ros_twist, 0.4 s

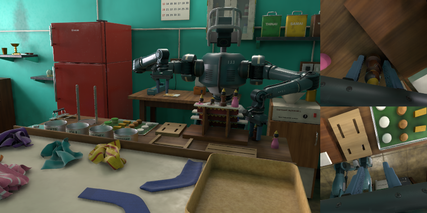R 344 -293 211, 0 0 -100, -1 -100 0, 42. L 409 230 22, 0 0 -100, -79 -61 0, 44. Base. Camera 1822 228 475, -92 -33 -22, -34 94 1

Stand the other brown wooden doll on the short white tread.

right_twist: {linear: {x: 0.000, y: 0.000, z: 0.000}, angular: {x: 0.00, y: 0.00, z: 0.00}}
right_gripper: {position: 0.042}
left_twist: {linear: {x: 0.000, y: 0.000, z: 0.000}, angular: {x: 0.00, y: 0.00, z: 0.00}}
left_gripper: {position: 0.006}
cmd_vel: {linear: {x: 0.000, y: 0.000}, angular: {z: 0.000}}
